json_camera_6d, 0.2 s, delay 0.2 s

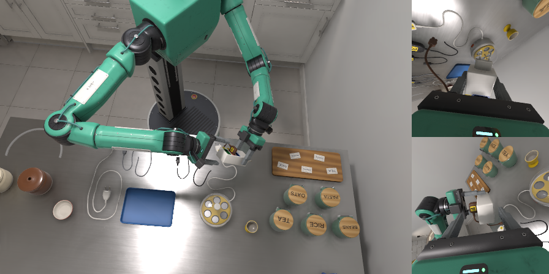R 56 58 995, 78 18 60, -41 87 27, 84. L 138 84 1072, -43 85 31, 44 50 -75, 58. Camera 1231, 2 -41 -91
{"right": {"position": [0.056, 0.058, 0.995], "rotation": [0.477, 0.460, -0.749, -0.413, 0.870, 0.270], "gripper": 0.084}, "left": {"position": [0.138, 0.084, 1.072], "rotation": [0.788, 0.184, 0.587, 0.439, 0.500, -0.746], "gripper": 0.058}}

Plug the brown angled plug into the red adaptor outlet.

{"right": {"position": [0.053, 0.060, 0.999], "rotation": [0.693, 0.124, -0.710, -0.224, 0.973, -0.048], "gripper": 0.084}, "left": {"position": [0.143, 0.081, 1.071], "rotation": [0.825, 0.103, 0.556, 0.440, 0.502, -0.745], "gripper": 0.048}}
